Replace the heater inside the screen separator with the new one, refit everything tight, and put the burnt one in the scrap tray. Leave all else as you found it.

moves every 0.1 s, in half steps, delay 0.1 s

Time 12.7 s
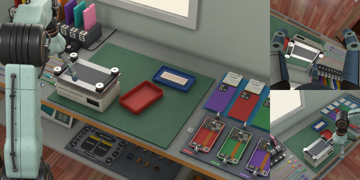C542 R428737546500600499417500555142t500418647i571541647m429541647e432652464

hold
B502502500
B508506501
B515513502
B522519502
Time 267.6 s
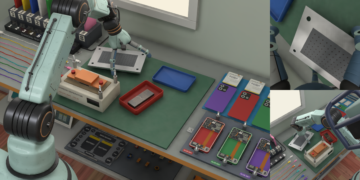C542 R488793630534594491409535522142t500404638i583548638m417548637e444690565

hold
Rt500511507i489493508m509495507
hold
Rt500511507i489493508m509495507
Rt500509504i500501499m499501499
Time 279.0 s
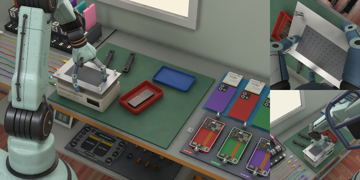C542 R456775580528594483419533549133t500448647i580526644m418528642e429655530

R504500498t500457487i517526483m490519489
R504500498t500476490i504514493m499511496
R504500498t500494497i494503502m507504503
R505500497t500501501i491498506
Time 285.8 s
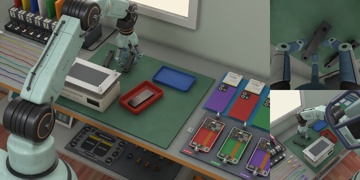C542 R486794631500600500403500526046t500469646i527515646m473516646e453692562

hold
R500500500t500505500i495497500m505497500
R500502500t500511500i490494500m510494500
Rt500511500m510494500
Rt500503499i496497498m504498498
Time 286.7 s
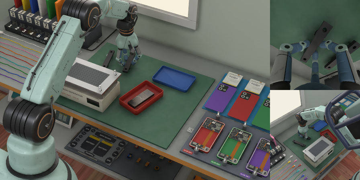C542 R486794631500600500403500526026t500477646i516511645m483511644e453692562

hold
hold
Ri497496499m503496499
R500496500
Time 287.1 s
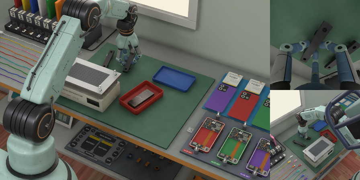C542 R486794631500600500403500526024t500477646i515511645m485511644e453692562

R499482498
R497462495
R493438479
R488418461500504500500t500507498i498495498
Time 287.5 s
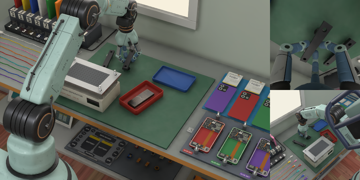C542 R485786629500600500403500526024t500477646i515511645m485511645e451686558

R483408448500510500500
R481404440500512500500
R477414428498516501500i497497498
R473428414498522501500
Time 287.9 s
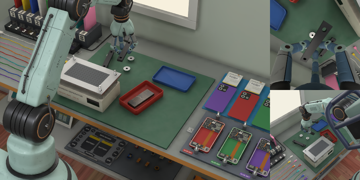C542 R481766615500600501406500535024t500477646i515510645m485511645e445669544

R469458401498522501500
R466484393498520501500
R465498391498516501500
R465504391498510501500
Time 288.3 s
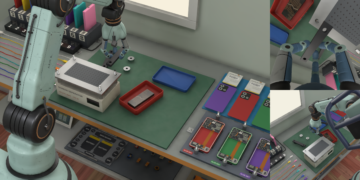C542 R474761592500600501412500548024t500477646i514511645m485511645e437655526

R469506401498506501500
R474506419
R481512444
R490516469
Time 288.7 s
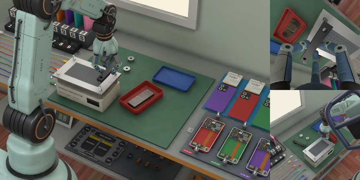C542 R468763574500600501414500551024t500477646i514511644m485511645e431650514

R496512489
hold
R500502500
Rt500506498i498495499m503496498
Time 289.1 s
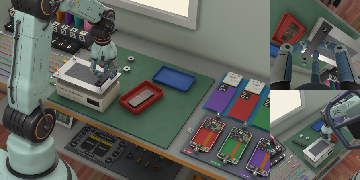C542 R467764573500600500414500551024t500477646i514511644m485511645e431649514

hold
R500506500
R498512501
R499514503500498500500
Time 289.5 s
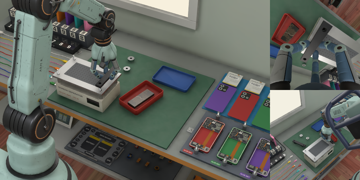C542 R467766573500600500414500551024t500476647i515510645m485511645e432650515

R501512502
R500508500
hold
hold
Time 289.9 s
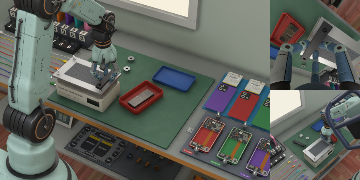C542 R467768573500600500413500550024t500476647i514511645m485510644e433650516

hold
R500510500
R500518500
R500520500
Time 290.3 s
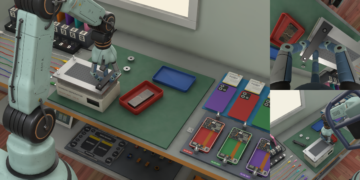C542 R467770573500600500413500550024t500477647i514511645m485510644e433651517

R500516500
hold
hold
Rt500505498i499497499m502498499
Rt500502500i499499500m501499500
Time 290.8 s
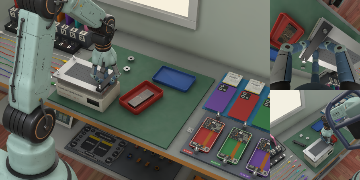C542 R467771573500600500413500550023t500477646i514510645m485510644e434651518

Rt500499500i501501500m499500500
Rt500496500i503502500m497501500
Rt500494500i505502500m495502500
Rt500491500i512505501m490504501
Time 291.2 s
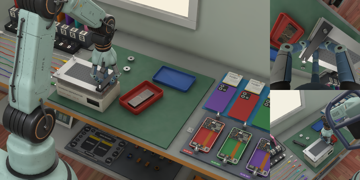C542 R467771573500600500413500550026t500475646i515511644m484511644e434651518

Rt500492500i514505502m487505502
Rt500497500i515506503m486506503
R500502500t500501500i513505503m488505503
R500490500i511504503m490504502
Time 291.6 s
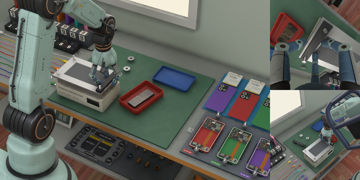C542 R467771573500600500413500550045t500467646i525515645m475515645e434651518

R501474502i509503503m492503502
R499464514i500500501m500500501
R497464531500498500500i495498500m505498500
R495476557500496500500i493497499
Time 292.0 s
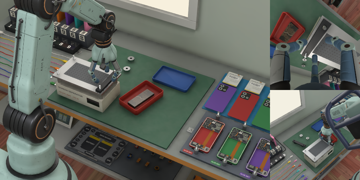C542 R467765575500600500413500550055t500469646i533518648m467518647e432650517

R496490580500494500500
R495496599500490500500m502499499
R492496607500486500500
R492496610500484500500
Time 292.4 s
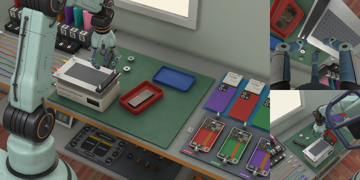C542 R466763594500600499410500544047t500469646i528515647m472516647e436656529

R493498609503484501500
R493512609503484501500
R494530601502484499500
R494554585502486499500
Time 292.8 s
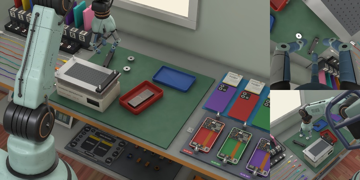C542 R464764618500600499405500533047t500469646i527515647m473515646e439668546

R496576568503490501500
R498584554503492501500
R499578544
R498558530502498499500
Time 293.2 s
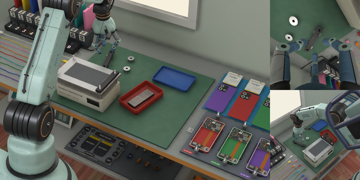C542 R463780632500600499403500525047t500469646i527515647m473515646e441682559

R499540519
R499520507
hold
R500500500
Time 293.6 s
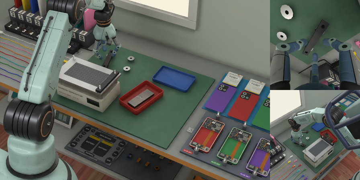C542 R463787636500600500403500525047t500469646i527515647m473515646e441686562

hold
R500502500
R500514500
R500528500500502500500
R502532499
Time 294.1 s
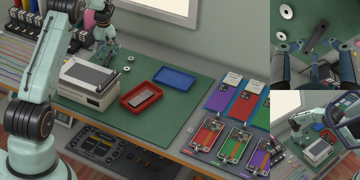C542 R463789636500600500403500525047t500469646i527515647m473515646e442687563

R502528499
R499516498
hold
R500500500
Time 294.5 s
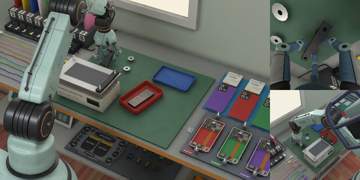C542 R463794636500600500403500526047t500469646i527515647m473515646e442688564

hold
Rt500505500i494497500m504498500
Rt500511500i489494500m510495500
Rt500511500m510495500
Rt500502500i497498499m502499500
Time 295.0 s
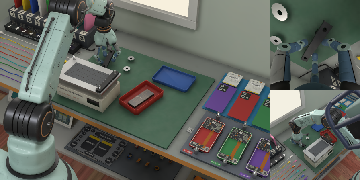C542 R463794636500600500403500526034t500475647i521512647m478513646e442689564

Rt500503498i495497497m504497498
Rt500505497i494495496m505496497
hold
Rt500507498i495495498m505496498
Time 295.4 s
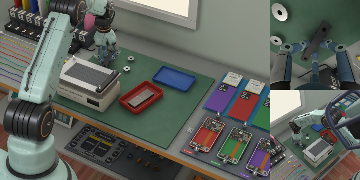C542 R463794636500600500403500526027t500477646i517511645m482512645e442689564

Rm503496499
Rt500508498i497495499
Rm501495499
hold
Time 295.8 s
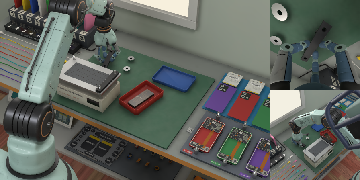C542 R463794636500600500403500526026t500477647i516511646m483511645e442689564

hold
hold
Rt500507497i498494498
hold
R500498500
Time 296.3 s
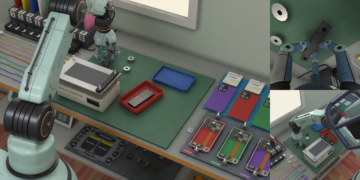C542 R463794636500600500403500526026t500477647i516510646m483511645e442689564

R500484500
R496464497i499494499m501495499
R489440488500502500500
R480418481500504500500
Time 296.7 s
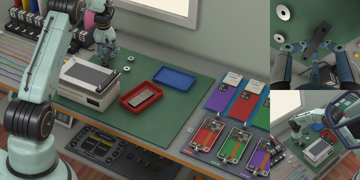C542 R462786635500600500404500526026t500476647i517510646m483510645e441684561

R472406474500508500500
R467404468500512500500
R455412456498518501500m500495499
R444430444498522501500
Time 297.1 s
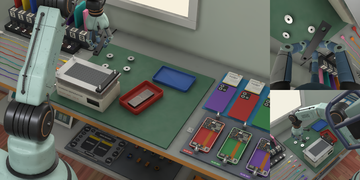C542 R455766627500600501406500535026t500476647i517510646m483510645e436670550

R432458435498522501500
R423484426498520501500
R420500421498514501500
R422506420499510503500
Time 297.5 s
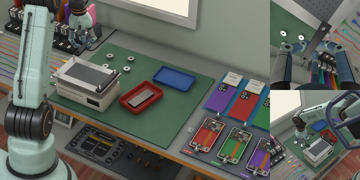C542 R439761611501600500412500548026t500476647i517510646m483510645e429658535

R433506432499506503500
R442506445
R461512462
R478516480
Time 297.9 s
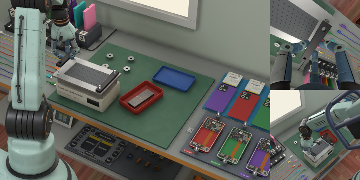C542 R426763599500600501414500551026t500476647i517510646m483510645e425653526

R492512493
hold
R500500500
hold
R500500500
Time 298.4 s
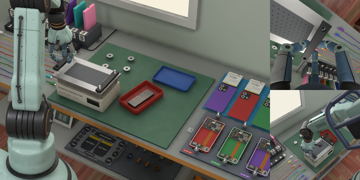C542 R425764598500600500414500550026t500476647i517510646m483510645e425653527

R500506500500502500500
R500512500500504500500
R500514500
R500512500
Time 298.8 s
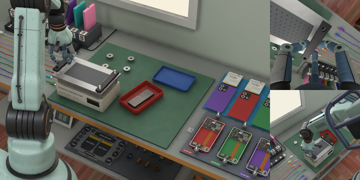C542 R425767598500600500415500552026t500476647i517510646m483510645e425654528

hold
hold
hold
R500510500
R500518500
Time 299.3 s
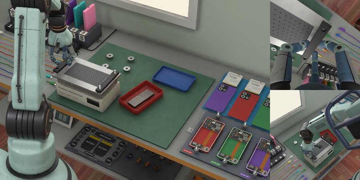C542 R425767598500600500415500552026t500476647i517510646m483510645e425654529

R500520500
R500514500
R500508500
hold
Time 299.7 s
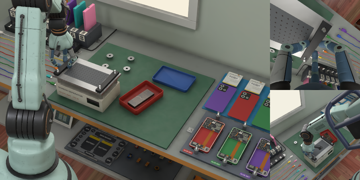C542 R425771598500600500415500552026t500476646i517510646m483510645e425655530

R500504500
hold
Rt500506498i499496499m500497500
Rt500502500i500499500m500499500
Rt500499500i501500500m499500500
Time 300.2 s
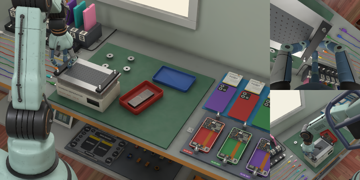C542 R425771598500600500415500552026t500476646i516510646m482511646e425655530

Rt500496500i503501500m497501500
Rt500495500i504502500m496502500
Rm496501500
Ri504501501
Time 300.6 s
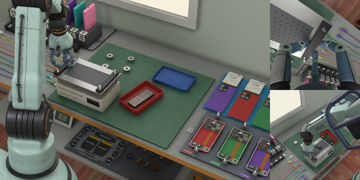C542 R425771598500600500415500552032t500474646i518511646m479512646e425655530

Rt500496501i504501501
R502500499
R502486499t500496501i504501501
R500470500500506500500t500497501
R501454502500526500500t500501500i502502500m499501500
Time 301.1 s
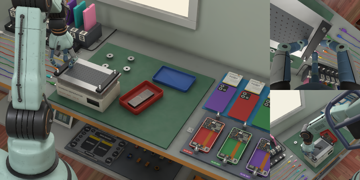C542 R425769598500600500415500553037t500470647i522512646m478512646e425654528

R508448507500546500500t500502500
R528460521500570500500i501501500m498501501
R547480536500586500500
R567492552500592500500i501500500
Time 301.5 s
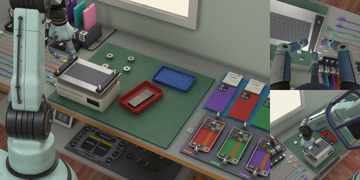C542 R429760601500600500444500583039t500472647i523514646m477513646e426654528

R579496561500594500500
R587496567501594502500
R587498567500592500500
R582518562502594499500
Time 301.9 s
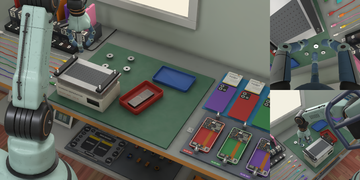C542 R447758615499600500512500599040t500472647i524514646m476513647e432661540

R572544556502594499500
R551572538502580499500
R528594521502564499500
R512598509502538499500
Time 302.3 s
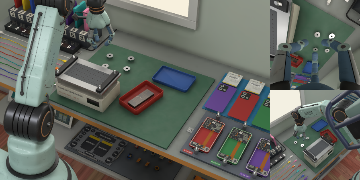C542 R460770625499600499570501572040t500472647i524514647m476513647e439672552

R507590505502514499500
R506570503
R504546503
R501520502
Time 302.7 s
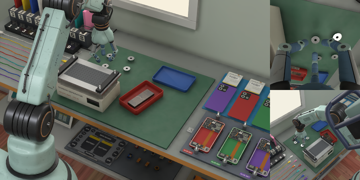C542 R462787627500600500578500563040t500472647i524514647m476513647e441679557

R500506500
hold
hold
R498516501
